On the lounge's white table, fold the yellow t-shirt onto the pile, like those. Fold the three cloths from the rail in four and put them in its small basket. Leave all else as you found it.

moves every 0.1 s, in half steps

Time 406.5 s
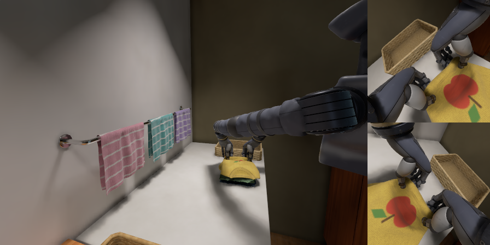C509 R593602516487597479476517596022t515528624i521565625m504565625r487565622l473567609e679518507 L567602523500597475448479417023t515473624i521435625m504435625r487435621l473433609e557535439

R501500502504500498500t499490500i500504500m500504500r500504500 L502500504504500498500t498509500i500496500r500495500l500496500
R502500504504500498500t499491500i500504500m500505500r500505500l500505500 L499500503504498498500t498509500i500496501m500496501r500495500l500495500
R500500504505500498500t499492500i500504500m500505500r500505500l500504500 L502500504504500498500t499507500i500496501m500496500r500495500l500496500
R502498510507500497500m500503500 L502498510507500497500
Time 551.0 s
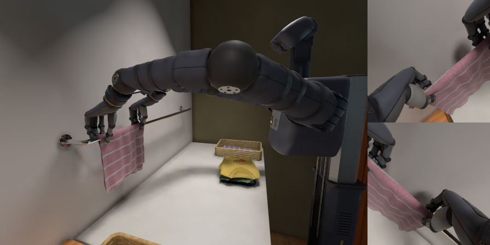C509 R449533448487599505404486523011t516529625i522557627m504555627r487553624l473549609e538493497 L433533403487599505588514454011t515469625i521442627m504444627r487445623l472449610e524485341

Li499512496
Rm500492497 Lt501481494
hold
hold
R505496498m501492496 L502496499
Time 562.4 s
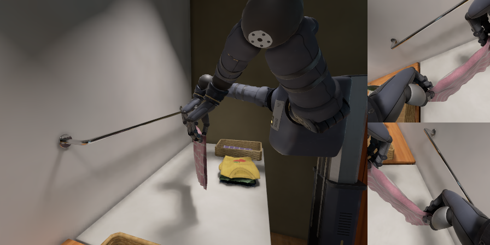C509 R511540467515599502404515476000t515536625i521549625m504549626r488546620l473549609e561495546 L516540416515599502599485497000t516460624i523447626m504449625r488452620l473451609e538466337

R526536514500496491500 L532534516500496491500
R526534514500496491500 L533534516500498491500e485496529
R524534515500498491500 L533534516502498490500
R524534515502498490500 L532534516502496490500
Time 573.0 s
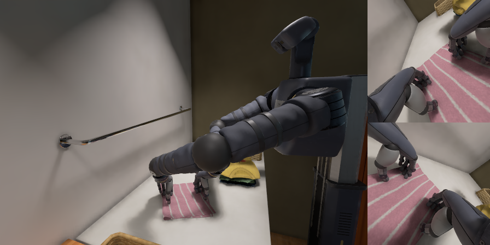C509 R518614447495600499453499588043t515518624i521576625m504577625r487574622l473576609e546550501 L481614441505600501500501400042t515481624i521425626m504423625r488426622l473425609e517533358

Rt501518497i500491499m500495499 Lt501484497i500508498m500505499r500504500l500504500
Rt501519496i500490499m500494499r500497500l500497500 Lt501485497i500508499m500506499r500504500l500504500
Rm500494499r500496500l500496500 Lt500492499r500504500
Ri500495499m500494500r500495500l500495500 Lt500494499i500504500m500505500r500504500l500504500
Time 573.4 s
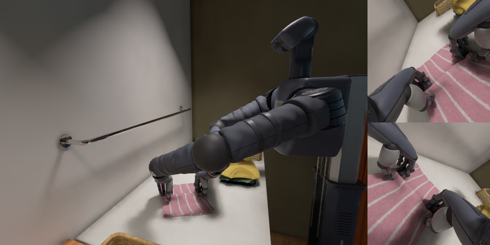C509 R518614447495600499453498588015t516538621i521565624m504571624r487570622l473571609e546550501 L481614442505600501500501400019t516466622i521434624m504429624r488431622l473429609e517533358

Rt500500501r500494500l499495500 Li500504499m500505500r500504500l500504500
Rt500497502i500499500m500497501l499496500 Li500503500r500504500l499504500
Rr500496500l500497500 Lt500499500m500503500l499504500
Rt500501500i500498500m500497500l500497500 Lt500498500i500502500m500503500r500503500
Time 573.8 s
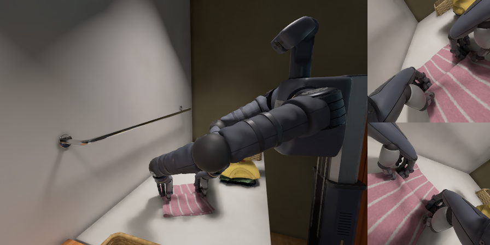C509 R518614447495600499453498588015t516536622i521564624m504568624r487564622l472567609e546550501 L482614441505600501500501400013t516463621i521437624m504433624r488435622l472434609e517533358

Rt500506499i500495500m500496500r500497500l500497500 Lt500493499i500505499m500504500l500503500
Rt501509497i500494499m500495499 Lt501489497i500507498m500505499r500503500
Rt501515495i499491498m500494499r500498500l500498500 Lt501486495i500509498m500506499r500503500l500503500
Rt502515494i499491497m500493499r500497500l500497500 Lt501487495i499508498m500506499r500503500l500503500
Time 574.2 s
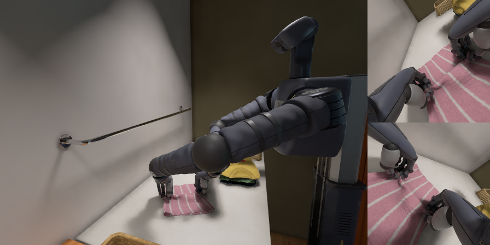C509 R518614447495600499453498588003t517543620i521559624m504563623r487562622l472564609e546550501 L482614441505600501500501400001t517456620i521442623m504438623r488439622l472437609e517533358

Rt501514494i499491497 Lt501488495i499509497m500506499r500503500l500503500
Rt501515494i500489497m500494499r500497500l500497500 Lt501486494i499510497m500506499r500503500l500503500
Rt502516492i500488496m500494498 Lt502485493i500512496m500506498r500503500l500503500
Rt502517492i500487496m500493498r500498500l500498500 Lt502484493i500513496m500506498r500503500
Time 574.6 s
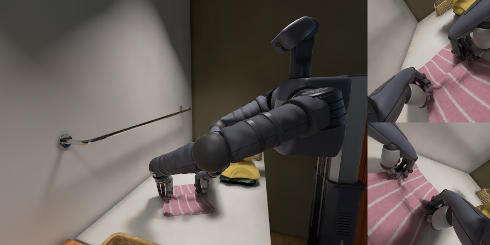C509 R518614447495600499453498588001t517544621i521560624m504560624r487558622l472560609e546550501 L482614441505600501500501400000t517456620i521442624m504441624r488443622l472441609e517533358

Rt502518491i499486495r500498500l500498500 Lt502483492m500506498l500502500
Rm501493498r500498500 Lt502482492i499514495m500507498r500502500l500502500
Ri499485495r500498500l500498500 Lt502481491r500502500l500502500
Rt502519491m501493498 Li499515494m500508497r500502500l500502500
Lr500502500l500502500
Ri499484494m500493497r500499500l500499500 Lm501508497
Rt501520490m500492497l500499500 Lt502480490i498516494
Ri498484494r500499500 Lr500501500
Rl500499500 L500504500
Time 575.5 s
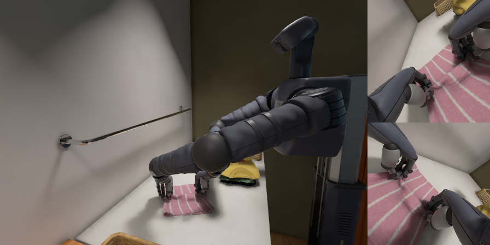C509 R518614447495600499453498588000t517544621i521559625m504559624r487554622l473556609e546550501 L482614441505600501500501400000t517456621i522442625m504442625r488447622l472445609e517533358

Rr500499500 Lm500508497r500501500l500501500
hold
Rt502521490
R503500501t501518492i499485495 L500500500t501482492i499515495r500501500
R503494501t501516493i499486495m500494498 L497494499t501483493i499514495m500507497
R503486501t501515493r500499500l500499500e495488502 L497486499t501485493i499513495
R503478501t501515494i500487495 L498476501t500485493i498513495r500502500l500501500
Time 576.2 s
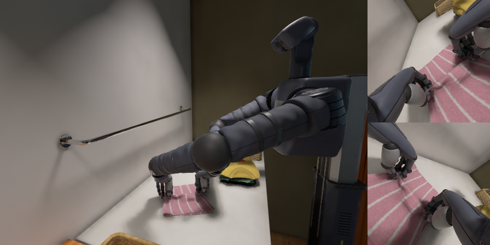C509 R518613447495600499453498588000t516544622i520559625m504558625r487554622l473556609e546549501 L481613441505600501500501400000t517456622i522442626m503443625r488447622l472445609e516532358

R502472499t501514494i500487496 L500472500t500486494
R500470500 L500470500i498512496m501506498
R502472499r500499500l500499500 L498472501
R503476501t501514494 L498476501t501487495
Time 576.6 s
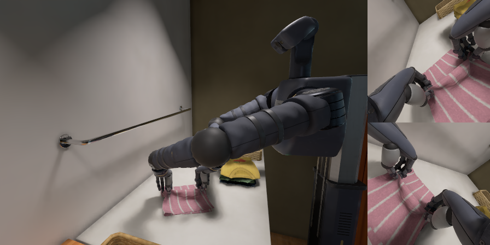C509 R518607447495600499453498588000t517543622i521559626m504558625r487553622l473555609e545546502 L481607441505600501500501400000t517456622i521443626m504443625r488449622l473446609e516529356

R503480501 L497480499l500501500
R502486499 L497484499t501486494
R502492499t501513494 L497490499
hold
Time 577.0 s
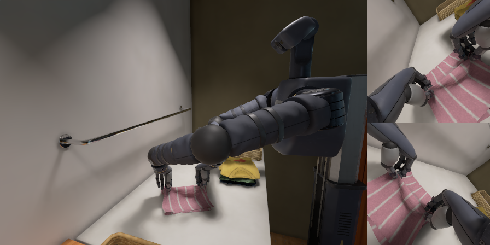C509 R518603447495600499453498588000t517543622i521559626m504558625r487552622l473554609e544545502 L481603441505600501500501400000t517456622i521442626m504443625r488449622l473447609e516527355

hold
R500498500t501513495 L500498500
R503490501e494486501 L500490500
R503480501500498500500e490476502 L499480498500498500500
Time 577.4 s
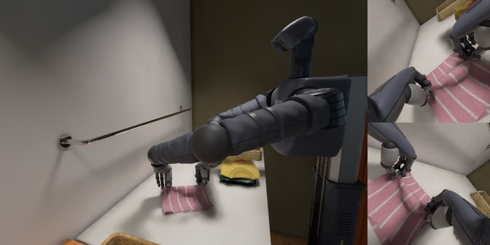C509 R518602447495600499453498588000t517543622i521559626m504558625r487552622l473554609e544544503 L481602441505600501500501400000t517456622i521442626m504443625r488449622l473447609e516526355

R503468501500496500500e486466504 L499468498500496500500
R503456501500496500500e485456505 L498456496500496500500e498466490
R503452501500496500500e485452505 L498452496500496500500
R503452501500494500500e486452504 L498450495500494500500
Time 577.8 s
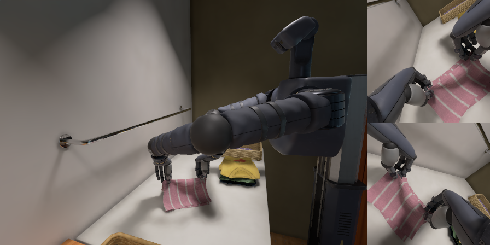C509 R518593447494600499450498587000t517543622i521559626m504558625r487552622l473554609e541535504 L481593441505600501503501400000t517456622i521442626m504443625r488449622l473447609e516520353

R503454501502492499500e489458505 L499454492500494500500
R502454499502492499500e490456507 L500452489500492500500
R502454499499488498500e491446509 L501452487500486500500
R500454500499484498500e492434510 L502452484500482500500
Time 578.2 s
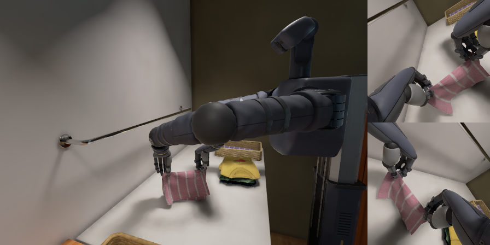C509 R518583447495600499444498583000t517543622i521559626m504557625r487552622l473554609e538525505 L482583438505600502511501401000t517456622i521442626m504443625r488449622l473447609e517514349

R501456502500482500500e494432511 L503456479500482500500
R503458501500482500500e497434508 L506458475500484500500
R503460501500482500500e499432507 L505458473500482500500e509482481
R500462500500482500500e503434507 L505460473500480500500e516470468
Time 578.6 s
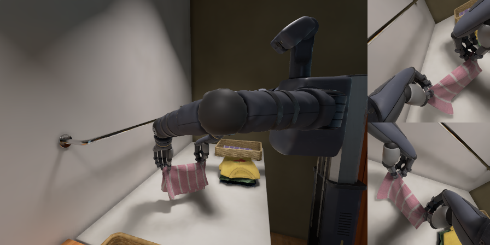C509 R519574447494600498433498574000t517543622i521559626m504557625r487552622l473554609e537510507 L483574434505600502524501403000t517456622i521442626m504443625r488449622l473447609e520507342

R500464500501480497500e506448513 L508464470500478500500e520460467
R500466500501476497500 L510466469500476500500
R498470501500472500500 L510470469500472500500
R496472500500470500500 L510470469500470500500
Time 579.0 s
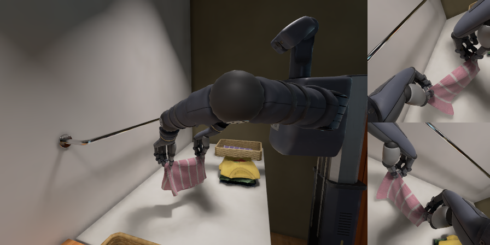C509 R518567447495600497421498561000t517543623i521559626m504557625r487552622l473554609e539502510 L486567427504600503541501409000t517456622i521442626m504443625r488449622l473447609e524499335

R493472499500470500500 L513472466500470500500
R490474498500470500500 L514476463498470501500
R488478499500470500500 L514480463498470501500
R490484498500474500500 L514482467500474500500
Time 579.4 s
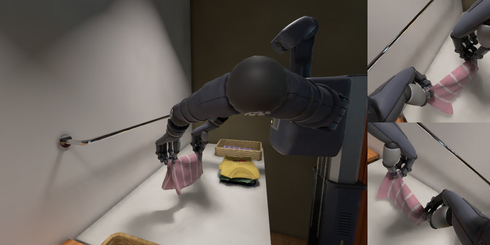C509 R516562446496600497410498543000t518543623i521559626m504557624r487552622l473554609e541498515 L489562420503600504560501420000t517456622i521442626m504443625r488449622l473447609e530495328

R493488499500480500500 L509486476500482500500
R494492501500486500500 L505492482499488498500
R496496502e503508512 L502498490499492498500e506492495
L500500496
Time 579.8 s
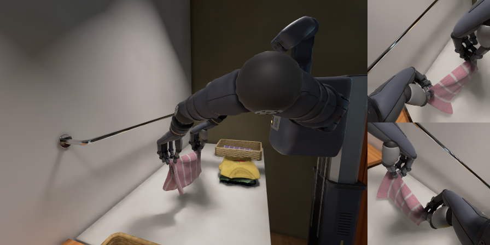C509 R515561446497600496407498535000t518543623i521559626m504557624r487552622l473554609e542497518 L490561417503600505566501425000t517456622i521442626m504443625r488449622l473447609e534494324

hold
hold
hold
hold
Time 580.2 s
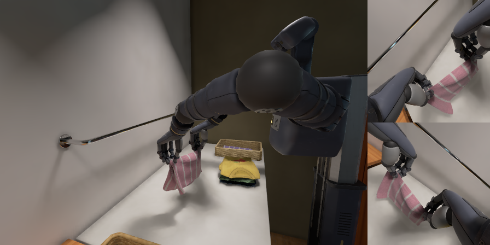C509 R515561446496600496407498535000t518543623i521559626m504557624r487552622l473554609e542498518 L490561417504600505566501425000t517456622i521442626m504443625r488449622l473447609e534493325

hold
hold
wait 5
B500500495
B500500486
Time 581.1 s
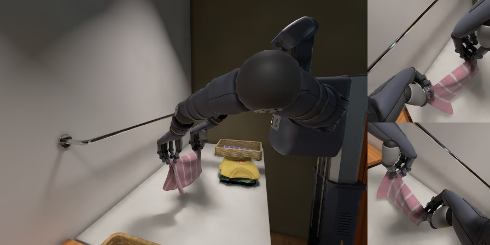C509 R515561446496600496407498536000t518543623i521559626m504557624r487552622l473554609e542498519 L490561418504600505566501425000t517456622i521442626m504443625r488449622l473447609e533493325

B500500476
R500500504 L499502503 B500500468
B500500461
R500500504 B500500453
